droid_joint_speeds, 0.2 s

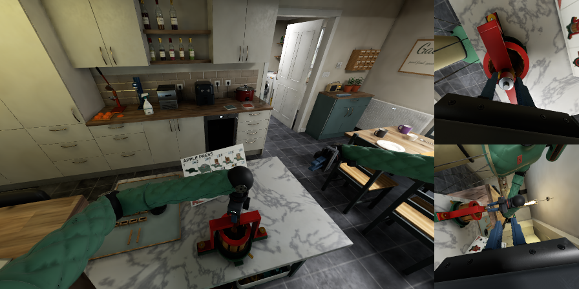R joints 85 78 -107 94 -6 97 -22, 592 -484 378, -40 91 0, 0 0 100, 20. L joints 57 16 -77 123 64 -108 163, 485 -126 244, 0 0 -100, 89 -45 0, 37. Torso joints 907. Base. Camera 152 -17 824, 82 -8 -56, -10 -99 0

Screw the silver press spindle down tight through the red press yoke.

[0.00, 0.00, 0.00, 0.00, 0.00, 0.00, 0.00, 0.82, 0.00, -0.01, 0.00, 0.00, 0.00, 0.00, 0.00, 0.98, 0.000, 0.000, 0.000, 0.00]
